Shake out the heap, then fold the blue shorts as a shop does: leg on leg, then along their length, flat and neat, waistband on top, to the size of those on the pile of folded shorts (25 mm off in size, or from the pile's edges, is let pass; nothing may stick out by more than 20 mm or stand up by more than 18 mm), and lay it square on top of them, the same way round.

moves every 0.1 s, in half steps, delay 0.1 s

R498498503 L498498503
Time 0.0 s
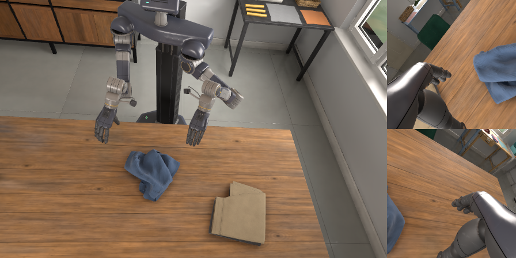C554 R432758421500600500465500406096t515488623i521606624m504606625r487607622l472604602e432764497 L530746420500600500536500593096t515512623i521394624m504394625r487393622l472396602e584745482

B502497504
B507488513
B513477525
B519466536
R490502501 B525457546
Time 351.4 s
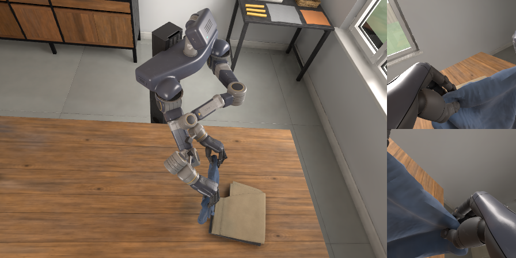C554 R550749339523591465594470484002t518536625i522554627m503553626r489544620l472548610e529770399 L557749381521586453406531516005t513464624i521443627m500446626r487450622l472412610e579715462

R501498503500500500500 B503500503
B503500503
R498496503 B503499503
hold
B502500501
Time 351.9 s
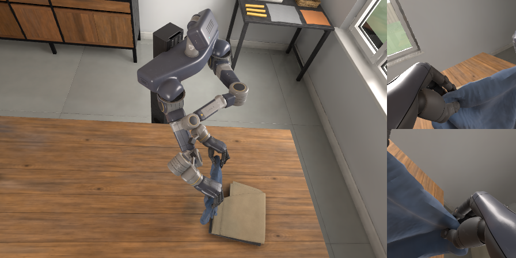C554 R554749339524591465594469486002t518536625i522554627m503552626r489544620l472548610e532770398 L560749381522586453406531514005t513464624i521443627m500446626r487450622l472412610e581715461

hold
B501500501
hold
hold
hold
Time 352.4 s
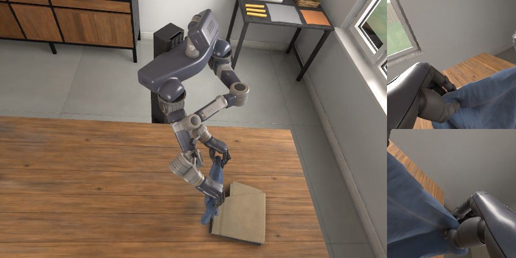C554 R555749339524591465594469486002t518536625i522554627m503552626r489544620l472548610e533770397 L561749381522586454406531514005t513464624i521443627m500446626r487450622l472412610e582715461

hold
hold
hold
hold
hold
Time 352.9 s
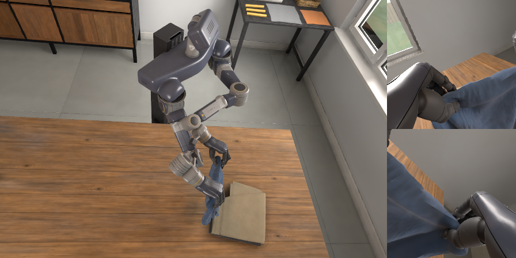C554 R555749339524591465594469486002t518536625i522554627m503552626r489544620l472548610e533770397 L561749381522586454406531514005t513464624i521443627m500446626r487450622l472412610e582715461

hold
hold
hold
hold
hold
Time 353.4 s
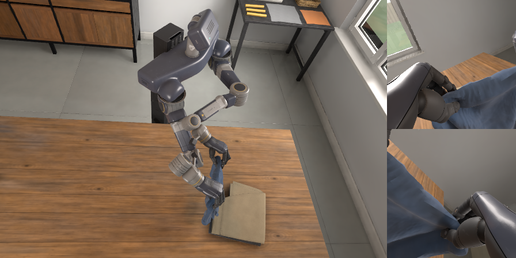C554 R555749339524591465594469486002t518536625i522554627m503552626r489544620l472548610e533770397 L561749381522586454406531514005t513464624i521443627m500446626r487450622l472412610e582715461

hold
hold
hold
hold
hold
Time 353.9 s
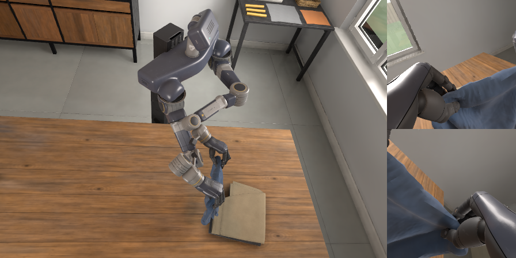C554 R555749339524591465594469486002t518536625i522554627m503552626r489544620l472548610e533770397 L561749381522586454406531514005t513464624i521443627m500446626r487450622l472412610e582715461

hold
hold
hold
hold
hold
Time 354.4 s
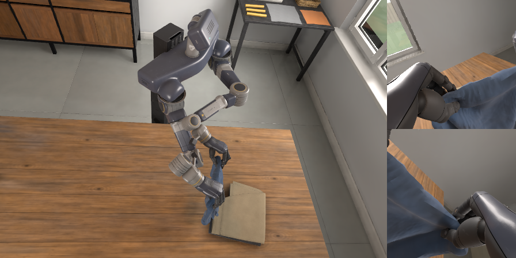C554 R555749339524591465594469486002t518536625i522554627m503552626r489544620l472548610e533770397 L561749381522586454406531514005t513464624i521443627m500446626r487450622l472412610e582715461

hold
hold
hold
hold
hold
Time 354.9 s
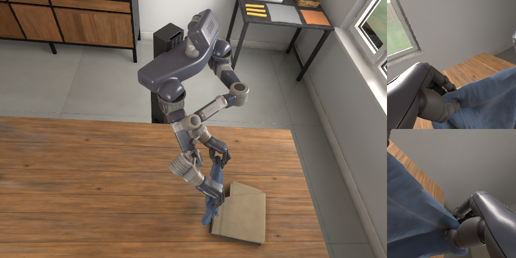C554 R555749339524591465594469486002t518536625i522554627m503552626r489544620l472548610e533770397 L561749381522586454406531514005t513464624i521443627m500446626r487450622l472412610e582715461

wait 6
L501498503
R503500502 L503500502
R507504500499500502500 L508504502501500503500
R513508498500500504500 L513508501500500504500
R515510497499502506500 L517510498499500506500
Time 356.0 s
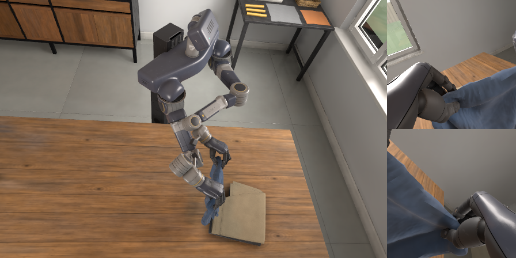C554 R555749338524591465594470486002t518536625i522554627m503552626r489544620l472548610e533771398 L562750380521586454406531514005t513464624i521443627m500446626r487450622l472412610e582715461

R518512497499502506500 L521510496500500507500
R519514495499502506500 L521512496500502507500
R521516496499502506500 L521514496500502507500
R521516496499502506500 L523516497500500507500
R521514496499500506500 L522516499500500507500
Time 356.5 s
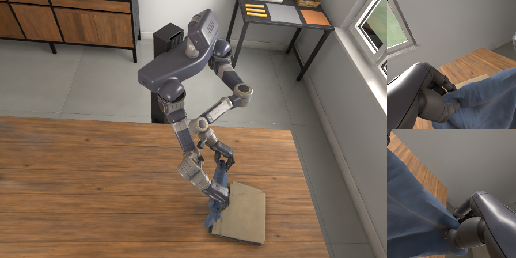C554 R560754336518592464596475484002t518536625i522554627m503552626r489544620l472548610e533772400 L567754378515587454404524515005t513464624i521443627m500446626r487450622l472412610e587718463

R519514495499500506500 L520514498500500507500
R520516498500500507500 L520516498500500507500
R520516498500500507500 L520516498499500506500
R520516498499500506500 L522516499499500506500e517506507
R521516496499500506500 L520516498500500507500e511502504
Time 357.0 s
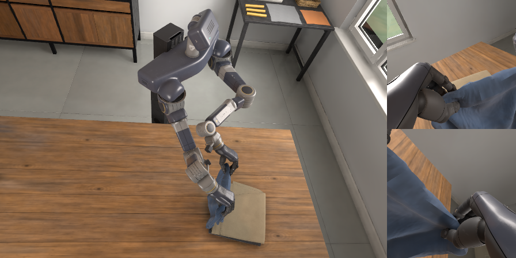C554 R566759334512593465597482484002t518536625i522554627m503552626r489544620l472548610e534773401 L573759377509589454403518516005t513464624i521444627m500446626r487450622l472412610e592721464

R518516497499500506500 L519518499
R519518499500500504500 L519518499500500504500
R518520501500500504500 L521518500500500504500
R519518499500500504500 L520518502501500505500
R519518499500500504500 L518518501501500505500
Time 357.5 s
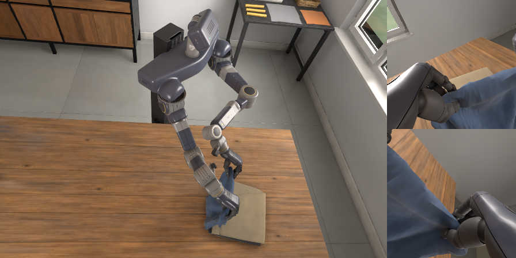C554 R571765333507593464598487484002t518536626i522554627m503552626r489544620l472548610e535774403 L579765375505589455402513516005t513464624i521444627m500446626r487450622l472412610e596723466

R520516502500500504500 L521518500500500504500
R520516502 L521518500
R521516500501500503500 L521516500501500503500
R522516499501500503500 L522516501501498503500
R522512499499500502500 L522514501500498504500
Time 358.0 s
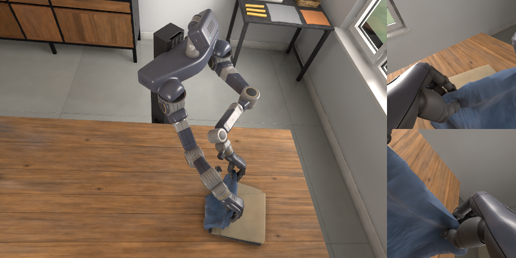C554 R577770332503594465598491484002t518536626i522554627m503552626r489544620l472548610e536775405 L584770374501590455402510516004t513464624i521444627m500446626r487450622l472412610e599726468

R523510500500500504500 L523510500500500504500
R526508499 L526508499
R526508499 L526508499501500503500
R526508499499500502500 L526510499501500503500e507502504
R524510498500500504500 L523510500500500504500e509500505
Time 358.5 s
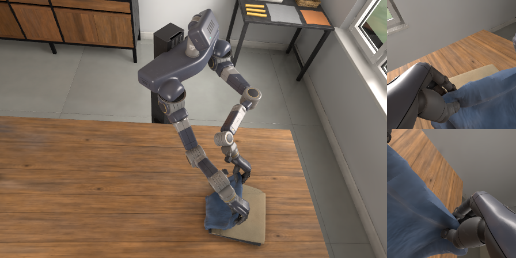C554 R584774331501594465599493484002t518536626i522554627m503552626r489544620l472548610e537775405 L591774373499590456402507516004t513464624i521444627m500446626r487450622l472412610e602729470

R523512500 L522512501
R522514501501500503500 L523512500
R522512499 L523514500501500503500
R522514499499500502500 L521516500
R521516500498500503500 L521516500500500504500
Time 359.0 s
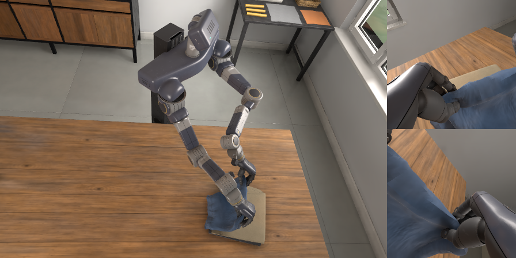C554 R590778330498594466599496484002t518536626i522554627m503552626r489544620l472548610e539773405 L597778372496590456401504516004t513464624i521444627m500446626r487450622l472412610e604730471

R519516499 L521516500
R519516499501500503500 L520518502
R518516501501500503500 L518518501501498503500
R515516502 L515514502
R511512502499500502500 L509512501499500502500
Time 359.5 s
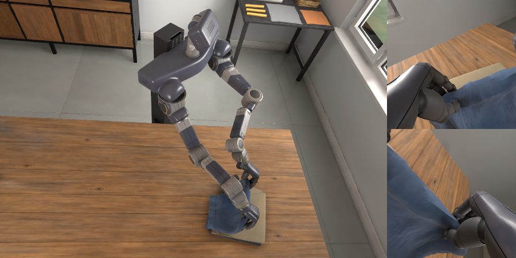C554 R596783329496594466599499484002t518536626i522554627m503552626r489544620l472548610e540773406 L603783371494590457401501516004t513464624i521444627m500446626r487450622l472412610e605733472

R506508501 L508508502
R503502502
hold
L498498503
hold
hold
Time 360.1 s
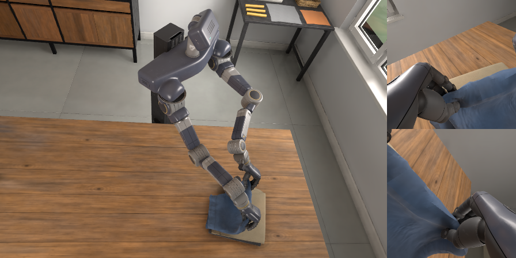C554 R598786329495594466599500484002t518536626i522554627m503552626r489544620l472548610e541773406 L605786371494590457401501516004t513464624i521444627m500446626r487450622l472412610e605734473

hold
hold
hold
hold
hold
R498498503
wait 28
R502500501502500501500 L502500504501500503500
R506502501501500503500 L505504503
R509506501 L510508503
R512510503499500502500 L512510503499500502500
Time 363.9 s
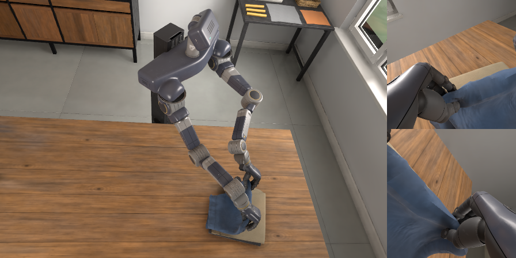C554 R598786328494594466599501484002t518536626i522554627m503552626r489544620l472548610e541772406 L605786371493590457401500516004t513464624i521444627m500446626r487450622l472412610e606735473

R515512502499502502500 L518512501500502504500
R516514500500502504500 L518514501
R516514500 L518514501500500504500
R516512500499500502500 L518514501
R516514500498500503500 L520514502499500502500e502500501
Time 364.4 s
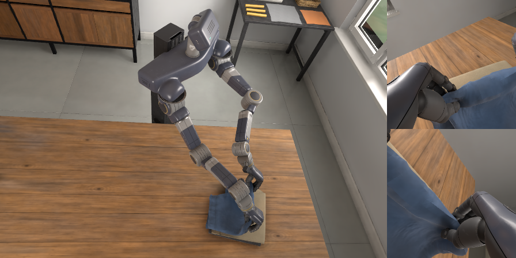C554 R602790328491594467599503483002t518536626i522554627m503552626r489544620l472548610e542771405 L609790370489590457402497517004t513464624i521444627m500446626r487450622l472412610e606737474

R516514500 L518514501498500503500e502500501
R518514501501500503500 L519512499500500504500e498506503
R518514501500502504500 L518514501
R516512500 L518514501499502502500
R516512500499500502500 L518514501500502504500
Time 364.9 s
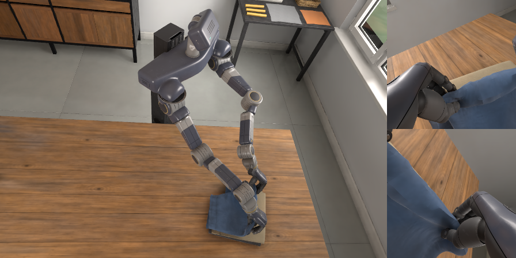C554 R607795327488593466598506482002t518536626i522554627m503552626r489544620l472548610e544769405 L615795369487589457402494517004t513464624i521444627m500446626r487450622l472412610e606738474

R516512500500500504500 L518512501500500504500
R518514501 L518512501500500504500
R519512499500500504500 L521514500500500504500
R518514501501500505500 L520514502501498505500
R519512499500500504500 L518512501501498505500
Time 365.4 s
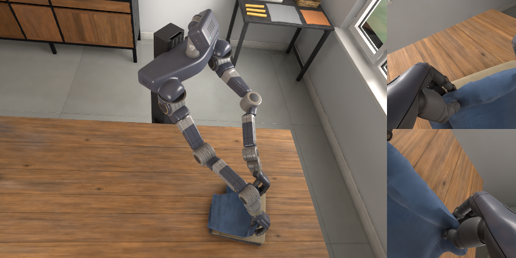C554 R612799326484593467598510482002t518536626i522554627m503552626r489544620l472548610e546765404 L620799369483589457402490518004t513464624i521444627m500446626r487450622l472412610e606741474

R516512500500500504500 L518512501500500504500
R516512500500500504500 L516514500499500506500
R515514502500500504500 L518514501501500505500
R512514503500500504500 L518512501501500505500
R511512502500500504500 L512512503500500504500
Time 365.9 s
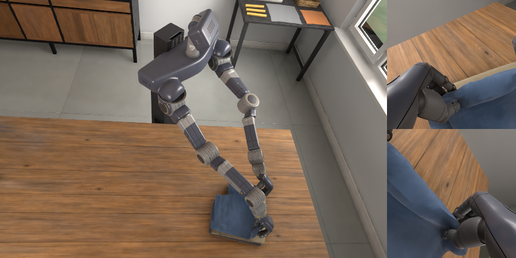C554 R616804326480592467597515482002t518536626i522554627m503552626r489544620l472548610e549759401 L625804368478588458403485518004t513464624i521444627m500446626r487450622l472412610e602742472

R508508502501500503500 L510510503
R505506503 L507506504499500502500
R501502503500500500500 L504502505
L501500505
hold
